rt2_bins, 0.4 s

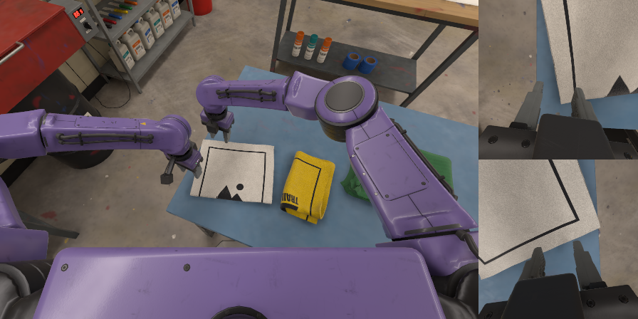R 526 67 911, -1 -2 -100, 39 92 -2, 43. L 392 157 913, -1 -2 -100, -45 -89 2, 44. Base. Head 0 63. Camera 114 0 1537, 45 0 -89, 0 -100 0

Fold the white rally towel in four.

0 121 158 122 127 129 167 137 111 121 121 127 129 178 137 128 128 128 128 128
